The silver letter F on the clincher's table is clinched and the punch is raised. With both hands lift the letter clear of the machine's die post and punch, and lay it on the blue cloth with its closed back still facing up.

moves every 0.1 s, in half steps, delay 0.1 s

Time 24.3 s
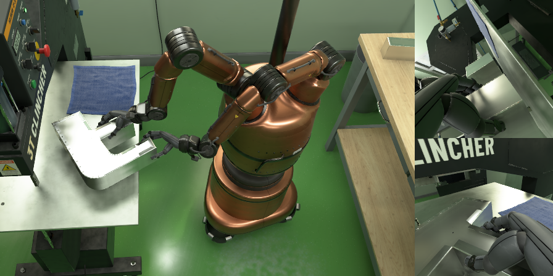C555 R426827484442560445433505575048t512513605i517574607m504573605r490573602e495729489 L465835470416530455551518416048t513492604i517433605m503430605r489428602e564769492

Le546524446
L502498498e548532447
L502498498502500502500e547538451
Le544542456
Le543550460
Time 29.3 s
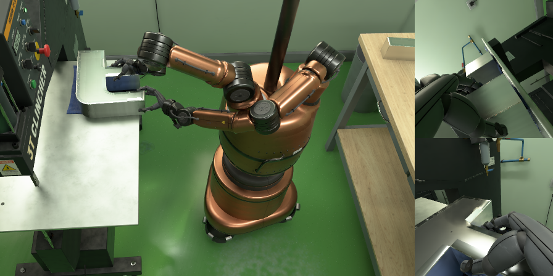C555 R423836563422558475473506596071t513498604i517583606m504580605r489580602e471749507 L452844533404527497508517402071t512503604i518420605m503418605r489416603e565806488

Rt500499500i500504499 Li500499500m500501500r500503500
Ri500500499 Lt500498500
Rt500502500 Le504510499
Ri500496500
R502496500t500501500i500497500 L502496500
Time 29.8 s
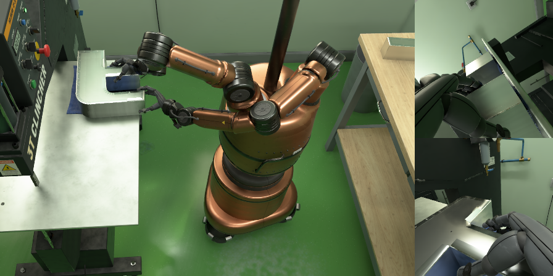C555 R423836563422558475473506596072t513497604i517583605m504581605r489581602e471749507 L452844533404527497508517402070t513502604i518419605m503419605r489418603e566808488

R504490501 L506490501
R508482502 L512476502
R512474500 L518464502
R516466501 L525450499
R518458502 L529440496
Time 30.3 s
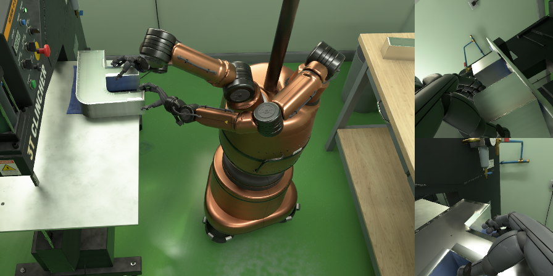C555 R425831563422558475473506596071t513498604i517581605m504581605r489581602e475744508 L455837533404527497508517402070t513502604i518419605m503419605r489418603e569804484

R518452504 L535436487
R516448503 L538438475
R510450502 L537444469
R506456501 L531454468
R502466500 L524468474
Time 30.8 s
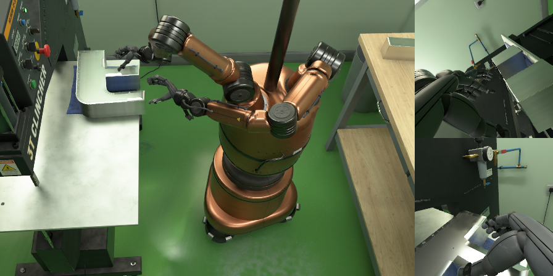C555 R429819564422558475473506596071t513498604i517581605m504581605r489581602e483734508 L464823528404527497508517402070t513502604i518419605m503419605r489418603e577795477

R500476500 L514480482
R500488500 L508490491
L503496496
hold
hold
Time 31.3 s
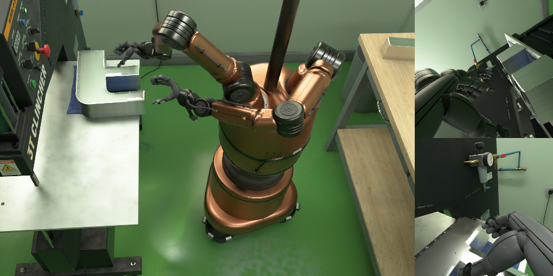C555 R429815564422558475473506596071t513498604i517581605m504581605r489581602e488730508 L467819524404527497508517402070t513502604i518419605m503419605r489418603e581790474

hold
hold
hold
hold
hold
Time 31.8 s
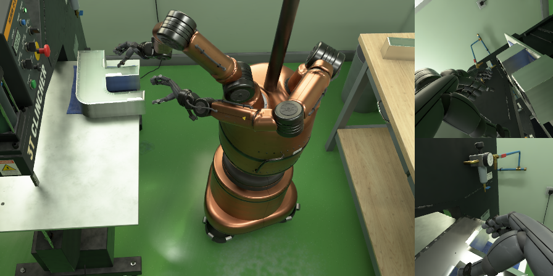C555 R429815564422558475473506596071t513498604i517581605m504581605r489581602e488730508 L467819524404527497508517402070t513502604i518419605m503419605r489418603e581789474

hold
hold
hold
hold
hold
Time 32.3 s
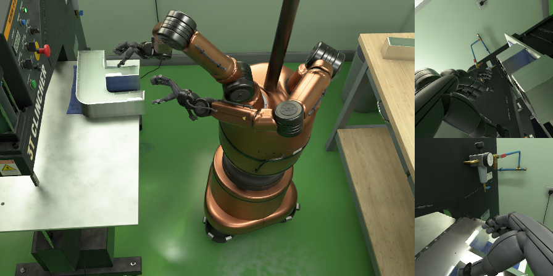C555 R429815564422558475473506596071t513498604i517581605m504581605r489581602e488730508 L467819524404527497508517402070t513502604i518419605m503419605r489418603e581789474

done
